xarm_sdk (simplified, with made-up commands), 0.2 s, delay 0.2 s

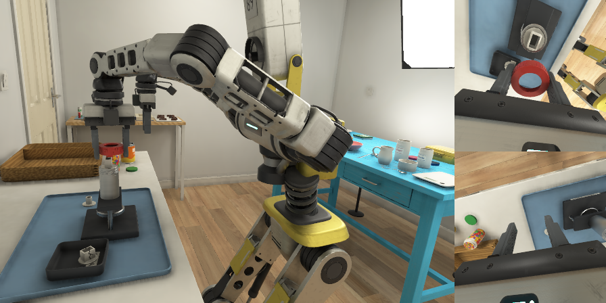R 370 -310 245, 1 0 -100, -4 100 0, 52. L 469 -47 231, 0 0 -100, -99 -15 0, 56. Base. Camera 419 710 431, -31 -92 -25, -95 31 6
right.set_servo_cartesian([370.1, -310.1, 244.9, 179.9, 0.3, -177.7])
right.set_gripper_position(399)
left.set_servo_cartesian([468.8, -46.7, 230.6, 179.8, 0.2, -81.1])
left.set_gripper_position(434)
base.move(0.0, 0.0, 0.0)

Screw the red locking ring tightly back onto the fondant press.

right.set_servo_cartesian([367.7, -316.6, 244.7, 180.2, 0.1, -177.8])
left.set_servo_cartesian([481.1, -93.7, 197.7, 180.1, -0.1, -78.7])
left.set_gripper_position(357)
